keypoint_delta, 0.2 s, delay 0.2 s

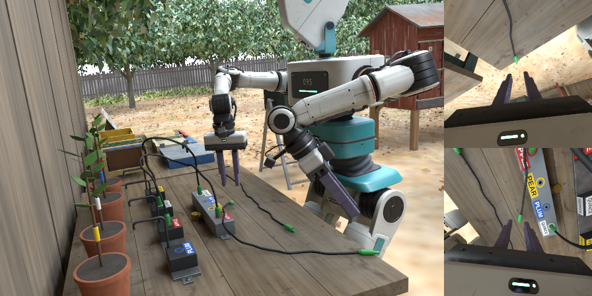R -6 376 1120, 3 99 11, -97 1 22, 32. L 265 347 773, 56 82 -12, 21 0 98, 32. Base. Camera 1266, -2 23 97, 100 9 0

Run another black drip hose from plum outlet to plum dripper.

R495520496502497517501497515 L513556493515488501518488500 B500500500
